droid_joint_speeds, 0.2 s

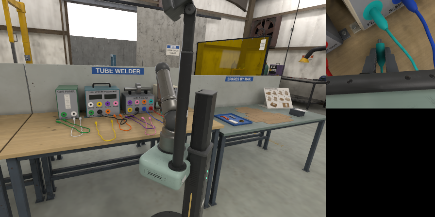R joints 43 42 -13 98 -43 2 59, 425 -562 28, 26 -59 -77, -92 -40 0, 16. Torso joints 519. Base. Camera -348 832 530, 46 -84 -28, -87 -49 5

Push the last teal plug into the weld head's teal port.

[0.71, -0.32, 0.88, 0.05, -0.28, 0.27, -0.42, 1.00, -0.003, 0.000, 0.000, 0.00]
